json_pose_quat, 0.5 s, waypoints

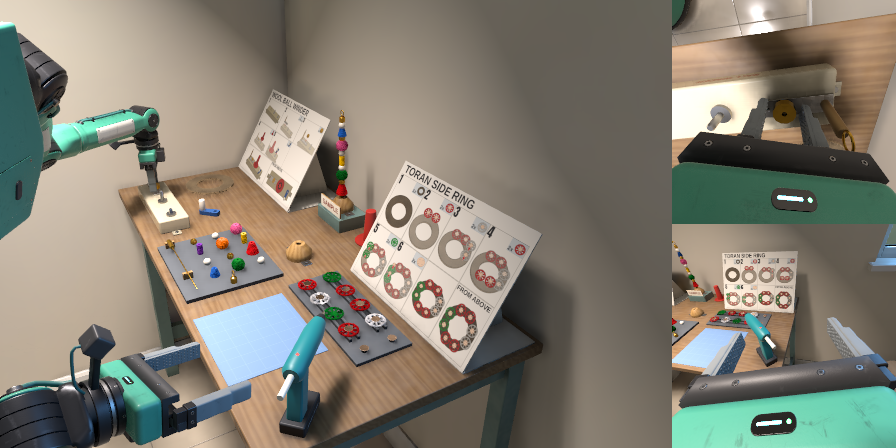R 493 -143 265, 68 71 -19, 73 -67 12, 110. L -12 864 62, 0 0 -100, -29 96 0, 42. Base. Camera 693 -655 742, -8 88 -46, 100 9 0
{"right": {"position": [0.493, -0.143, 0.265], "rotation": [0.213, -0.688, -0.347, -0.601], "gripper": 0.110}, "left": {"position": [-0.012, 0.864, 0.062], "rotation": [0.001, -0.147, 0.989, 0.002], "gripper": 0.042}, "base": [0.000, 0.000, 0.000]}

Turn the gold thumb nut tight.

{"right": {"rotation": [0.213, -0.687, -0.347, -0.601]}, "left": {"position": [-0.011, 0.864, 0.062], "rotation": [0.001, -0.643, 0.766, 0.002]}, "base": [0.000, 0.000, 0.001]}
